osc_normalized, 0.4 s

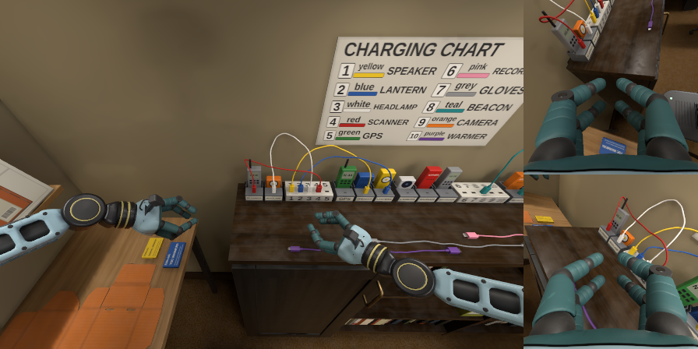R 451 -151 96, 72 63 -29, 68 -59 44, 18, tips 18 -17 131, 19 17 131, -19 17 131, -19 -17 131. L 466 197 104, 36 -72 -59, -93 -24 -26, 13, tips 19 15 131, 19 -14 131, -19 -15 131, -19 14 131. Base. Head 0 43. Camera 135 0 575, 73 0 -68, 0 -100 0

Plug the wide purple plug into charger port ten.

[-0.002, -0.121, 0.001, -0.125, 0.075, 0.102, 0.67, 0.000, 0.000, 0.000, 0.000, 0.000, 0.000, 0.000, 0.000, 0.000, 0.000, 0.000, 0.000, -0.021, 0.023, -0.022, 0.078, 0.059, -0.069, 0.77, 0.000, 0.000, 0.000, 0.000, 0.000, 0.000, 0.000, 0.000, 0.000, 0.000, 0.000, 0.000, 0.000, 0.000, 0.000, 0.000, 0.000]
